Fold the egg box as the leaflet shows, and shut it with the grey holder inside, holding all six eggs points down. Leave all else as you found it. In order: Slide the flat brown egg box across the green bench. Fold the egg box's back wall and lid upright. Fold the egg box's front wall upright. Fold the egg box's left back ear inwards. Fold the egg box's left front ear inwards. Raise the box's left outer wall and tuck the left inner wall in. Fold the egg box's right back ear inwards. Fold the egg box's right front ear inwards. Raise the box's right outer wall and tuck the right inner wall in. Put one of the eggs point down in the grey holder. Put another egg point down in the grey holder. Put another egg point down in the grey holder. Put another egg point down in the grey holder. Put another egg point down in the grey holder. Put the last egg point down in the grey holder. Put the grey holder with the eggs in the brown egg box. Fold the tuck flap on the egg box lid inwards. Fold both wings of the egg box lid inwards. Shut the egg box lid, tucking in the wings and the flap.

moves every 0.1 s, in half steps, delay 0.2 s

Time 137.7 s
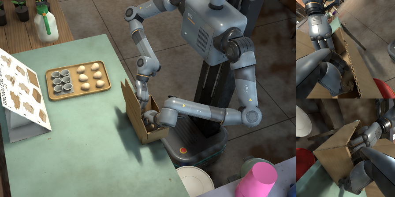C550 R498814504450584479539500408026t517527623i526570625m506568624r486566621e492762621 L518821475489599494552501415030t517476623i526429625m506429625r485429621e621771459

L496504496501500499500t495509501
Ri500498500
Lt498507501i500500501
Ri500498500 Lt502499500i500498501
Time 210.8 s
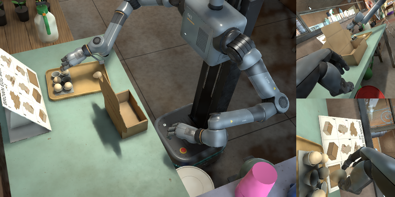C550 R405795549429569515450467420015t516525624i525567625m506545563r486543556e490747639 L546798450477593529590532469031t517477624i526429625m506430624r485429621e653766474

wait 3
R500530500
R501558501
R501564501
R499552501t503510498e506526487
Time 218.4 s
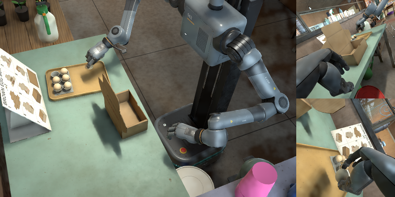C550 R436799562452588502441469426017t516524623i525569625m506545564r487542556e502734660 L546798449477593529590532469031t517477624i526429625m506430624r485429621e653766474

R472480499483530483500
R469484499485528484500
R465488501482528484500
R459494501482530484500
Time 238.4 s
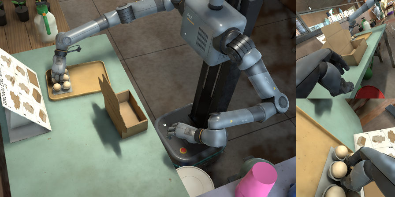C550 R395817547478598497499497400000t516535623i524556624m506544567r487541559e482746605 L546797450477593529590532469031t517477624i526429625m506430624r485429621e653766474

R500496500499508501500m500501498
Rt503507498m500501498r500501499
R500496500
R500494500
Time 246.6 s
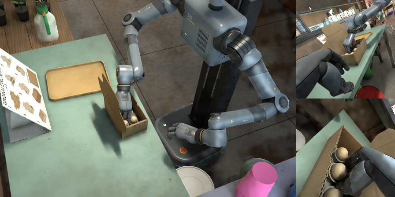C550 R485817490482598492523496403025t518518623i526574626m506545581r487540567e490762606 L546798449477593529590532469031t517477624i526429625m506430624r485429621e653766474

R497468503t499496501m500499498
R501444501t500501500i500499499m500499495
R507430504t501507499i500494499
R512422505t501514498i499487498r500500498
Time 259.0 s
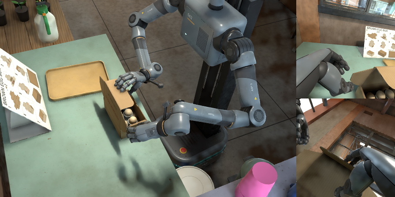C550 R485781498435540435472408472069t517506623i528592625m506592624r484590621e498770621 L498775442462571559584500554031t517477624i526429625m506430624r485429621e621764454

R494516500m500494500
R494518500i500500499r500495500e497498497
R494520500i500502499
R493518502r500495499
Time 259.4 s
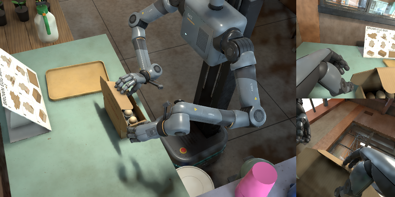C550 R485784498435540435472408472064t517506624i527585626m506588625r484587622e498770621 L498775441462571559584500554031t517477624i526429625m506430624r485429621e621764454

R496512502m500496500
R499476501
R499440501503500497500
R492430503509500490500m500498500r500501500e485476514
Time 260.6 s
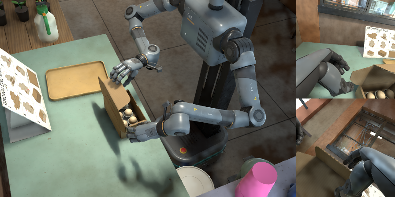C550 R481767500444562445457421456064t517506624i527587625m506587625r484587621e493762624 L498775441462571559584500554031t517477624i526429625m506430624r485429621e621764454

hold
R485498529498500485500t500506500i499494500m500494500r501494500 L484500512
R471496560495500469500t500512500i499488500m500488500r501489500 L469500523
R464494575495500463500t500512500i499488500m500488500r501488500e508454587 L476498521
R465494573495500463500t500511500i499489500m500489500r501489500e511444584 L491498510
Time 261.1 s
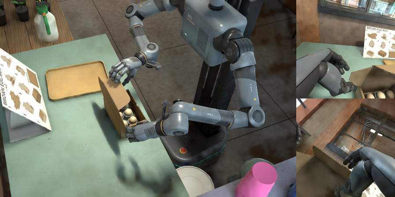C550 R480767504449565444451424457059t517509624i527584625m506584625r484584621e493761627 L496775443462571560584500554031t517477624i526429625m506430624r485429621e621764454

R467492567496502465500t500503500i500495500m500495500r500495500e515440580
R467494562495502466500t500502500i500496500m500496500r500496500e519436573
R466496550495502466500t500503500
R463498539495500463500t500501500
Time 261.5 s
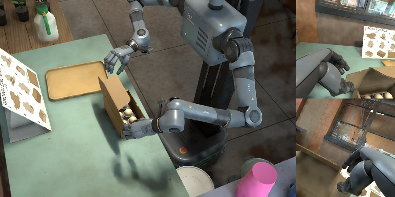C550 R472766519468575442432439460036t517520624i526572625m506572625r485573621e496750645 L494775445462571559584500554031t517477624i526429625m506430624r485429621e618765453

R462500525495500463500t501506499i500496499m500498499
R461502514496502465500t500501500i500499500m500499500
R462500507495502466500t500501500i500501500m500501500
R462500507495502466500m500501500
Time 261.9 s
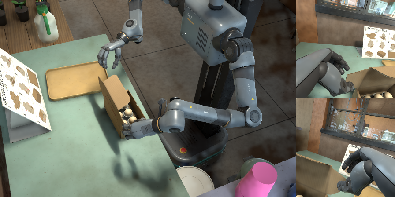C550 R464767527491579439416461462029t517524623i525568624m506570624r485571621e498736655 L494775445462571559584500554031t517477624i526429625m506430624r485429621e618765454

R461500508495502463500m500501500
R461502508495500463500
R465506506495500466500
R468512503497502470500
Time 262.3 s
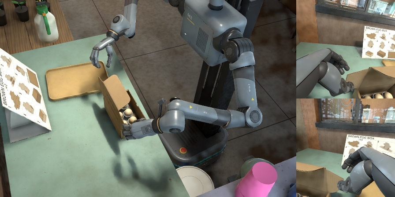C550 R458767528509576436409480464031t517523624i526571624m506571624r485571621e497731655 L494775445462571559584500554031t517477624i526429625m506430624r485429621e618765454

R480532493497502476500
R493546483498502485500
R501534487498500493500
hold
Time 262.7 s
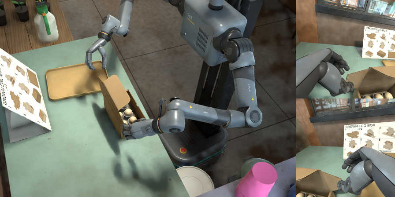C550 R453773526525571434407499464031t517523624i526571624m506571624r485571621e494729652 L494775445462571559584500554031t517477624i526429625m506430624r485429621e618765454

hold
hold
R503516484500502500500e492518485 L487516512
R506534466 L472534526501502501500
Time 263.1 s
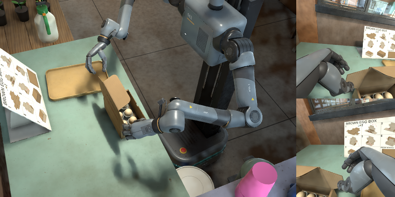C550 R453775526525570434407500464031t517523624i526571624m506571624r485571621e494730652 L494775445462571559584500554031t517477624i526429625m506430624r485429621e618765454

R507542458500502500500 L465542530
R506540463 L468538527500502500500
R507524477500502500500 L481522518
R504508493
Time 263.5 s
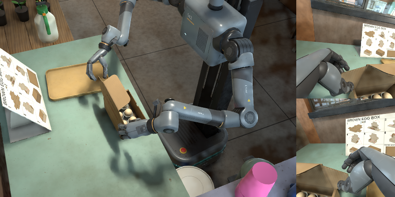C550 R454781519525571434406500465031t517523624i526571624m506571624r485571621e492737647 L488782450462570560585500553031t517477624i526429625m506430624r485429621e615768455

L501500501
hold
hold
L500500500
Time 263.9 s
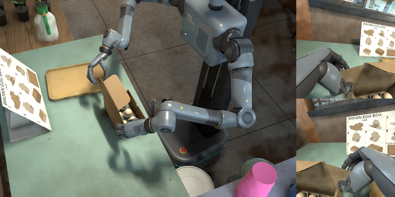C550 R455783517524571433406500466031t517523624i526571624m506571624r485571621e491742644 L487783451463571560585500553031t517477624i526429625m506430624r485429621e612769456

Rt500505500i500496500m500496500r500495500 Lt500494500i499506500m500505500r500505500
hold
Ri500496500m500495500r500495500 Lt500494500i499506500m500505500r500505500
Rt500504500i500496500m500495500r500495500 Lt500495500i499506500m500505500r500505500
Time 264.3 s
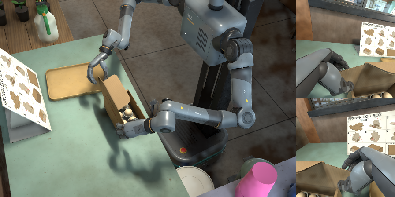C550 R455783517524571433406500466028t517525624i526569625m506569624r485569621e491742644 L487784451463571560585500553026t517475624i525432625m506432625r485431621e613769456

Rt500503500i500496500m500495500r500495500 Lt500495500i499506500m500505500r500505500
Rt500504500i500496500m500495500r500495500 Lt500495500i499506500m500505500r500505500
Rt500504500i500496500m500495500r500495500 Lt500495500i499507500m500505500r500505500
Rt500504500i500496500m500495500r500495500 Lt500495500i499507500m500505500r500505500
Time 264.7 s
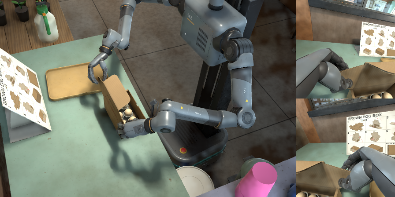C550 R455783517524571433406500466018t517530624i525564625m506563624r486563621e491742645 L487784451463571560585500553013t517468624i525439625m506438625r486437621e613769456

Rt500504500i500495500m500495500r500495500 Lt500495500i499507499m500505500r500505500
Rt500504500i500495500m500495500r500495500 Lt500495500i500502499m500505500r500506500
Rt500504500i500495500m500495500r500495500 Lt500495500m500505500r501506500
Ri500495500m500495500r500495500 Lt500497499i500503499m500500499r501508500
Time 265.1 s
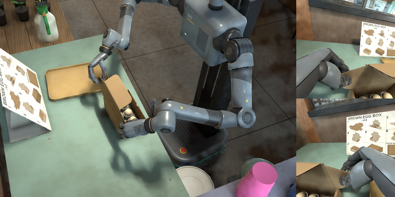C550 R455783517524571433406500466008t517534624i525559625m506557625r487557621e491742645 L487783451463571560585500553001t517463624i524446625m506444625r487443621e613769456

Rt500499500i500495500r500500499 Lt501493497i499506498m500500499r500502499
Rt500503499i500499499m500500499r500498499 Lt501489496i499509498m500501499r500503499
Rt500508498i500499499m500500499 Lt501488495m500502499r500503499
Rt501512496i500498498m500499498r500499500 Lt501488496r500502499
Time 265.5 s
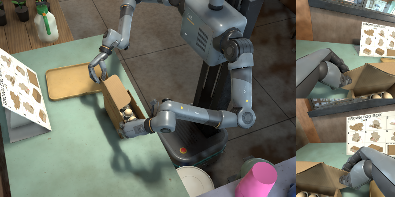C550 R455783517524571433406500466002t517535624i524553625m506553625r487554621e491742645 L487783451463571560585500553000t517462624i524447625m506445624r487447622e613769456

Ri500497499m500498499r500498499 Lr500503499
Ri500496499m500496499
Rt501509497 Lr500502499
hold
hold
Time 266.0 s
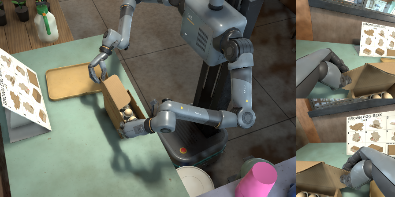C550 R455783517524571433406500466000t517537623i524553624m506553624r487554621e491742644 L487783451463571560585500553000t517462624i524447625m506446624r487447622e613769456

hold
R504500501500508500500 L504500504500492500500
R513502503500520500500 L510500506500480500500
R519502506501530499500 L516500512500470500500
R522502506500534500500 L518500513500466500500
R520502502500534500500e512542487 L515500513501466499500
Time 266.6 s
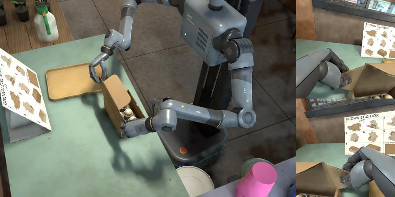C550 R456783517519571432404500472000t517537623i524552624m506553625r487554621e493745645 L487783452459571557581500559000t517462624i524447625m506446624r487447622e615770457

R520502499499534499500e507538480 L511500512501466499500
R518502497499534499500 L508500512500466500500
R520502496500534500500 L509500514500466500500
R521502494500534500500 L511500515501466499500
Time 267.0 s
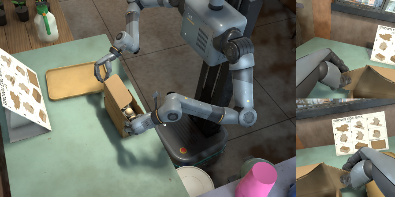C550 R459783518502571429400500497000t517537623i524552624m506553625r487555621e495753643 L490783454446571545564500577000t516462624i524448625m506446624r487445622e619778465

R519502493500534500500 L508500515501466499500
R519502493499534499500 L505500515500466500500
R518502492499534499500e502532446 L504502517501466501500t503489497i500506498r500505498
R521504489501534499500e500530439 L504502520503466500500
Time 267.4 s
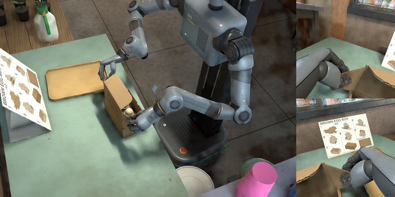C550 R462783518484571431402499522000t517537623i524552624m506553625r487554621e497762635 L492783456436571530543500590000t516462624i524448625m506445624r487445622e617785475

R523504486501534499500e504532432 L504502525501468499500
R522504484500526500500 L501502523501474499500
R512502489500512500500
L496502504
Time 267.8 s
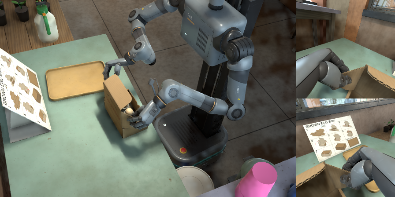C550 R466783517468571437411500545000t517538623i524553624m506553625r487554621e498769623 L493783460430571514520500598000t517462624i524447625m506446624r487446622e613790485

hold
hold
hold
R505504497500498500500t501504499i500497499m500499499 L499502507500502500500t501494498i500504498m500501500r500501499
R510504495500494500500t500501500i500499500m500499500 L504502511500504500500t499500500i500501500m500500501r500500501
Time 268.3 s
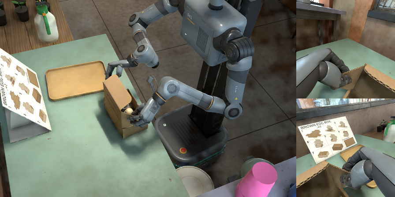C550 R467783516464571439414500550000t517538623i524554624m506553624r487552620e498771619 L493783461430571510514500599000t517462624i524447626m506446624r487447621e612791487

R511504496t500499500i500501500m500501500r500501500 L505502512500506500500t500501500i500499500m500499500r500499500
R513502498500494500500t500498500i500502500m500502500r500503500 L504500514500508500500t500502500i500499500m500498500r500498500
R514502496500492500500t500498500i500502500m500503500r500504500 L505500512500508500500t500503500i500499499m500497499r500497499
R514502496499492499500t500497500i500502500m500503500r500504500 L505502512500508500500t500503500i500495501m500497500r500496500
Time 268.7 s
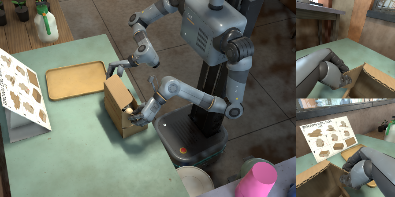C550 R468783516465571438413499548001t517537623i524555625m506553625r487552620e499771620 L494783463430570511516500599001t517462624i524444626m506445625r487446622e613791487

R514502496500492497500t500491500i501509499m500511500r499510501 L504502514500508500500t500508499i501488499m500491500r499491500
R514502496501492499500t500486500i502516499m500514500r499513501 L504500514500508500500t500512499i502481497m500487500r499488500
R511500496500492500500t500482500i502521498m500518500r499517501 L502500513500510500500t500516500i502477495m500482501r499485500
R510500495500492500500t500481500i502524497r498518500 L501500511500510500500t500517500i503473493m500483501r499484500
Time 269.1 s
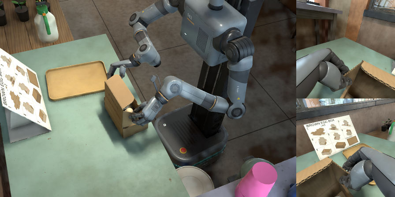C550 R471784515469571436410500544010t517533623i525561625m506558625r486558620e499771622 L496784465430570515521500598009t517467624i525441627m506441624r486442621e616791487

R510500495500490500500t500488500i502516498m500515499r499514500 L504502511501510499500t500513500i502482497m500484500
R511502496500490500500i500503501m500512499 L504502511500510500500i500496502r499491499
R510502498500490500500i499495502m500510499e495492509 L503502508500510500500i499506504m500496500r499491499
R508500497500492500500r500501500e495492509 L503500508500508500500m500501500e511494488
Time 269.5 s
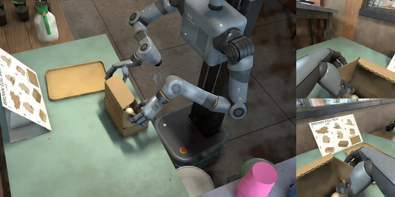C550 R474784514473571435407500538053t517513623i527587622m506578625r485579621e499770623 L496784468432571520527500596053t517485624i527412621m506420625r485423621e618790486

R508500497500490500500i500495501m500498501e496492510 L503500508500510500500m500503500r500495500
R510502498500488500500m500495501 L505500510500512500500i500504500r500501500
R510502498500488500500i500495500 L505500510500512500500i500505500r500503500
R510500498500488500500m500497500 L502500510500512500500i499506500r500504500
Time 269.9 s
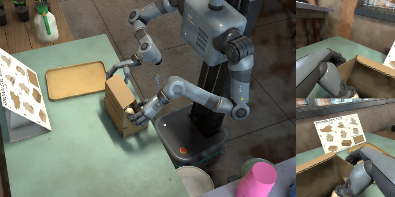C550 R476784514478571433405500531058t517511623i527585625m506586624r484582621e498769626 L497784470434571525535500594056t517489623i527414624m506417625r484414621e621789484

R508500497500488500500i500495500 L502500510500512500500
R507502498500488500500 L503500508500512500500i499506500
R508502499500488500500i500495500 L503500508500512500500i499506500
R508500499500488500500 L503500508500512500500i499506500
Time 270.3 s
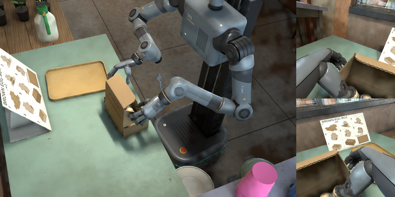C550 R478784513483571431403500523055t517511623i527583625m506582625r484582621e498768628 L498784471436571529542500591055t517489623i527416625m506418625r484417621e623788483

L502500507
L499500504499504501500
R501500499 Li499505500
R501500499500498500500
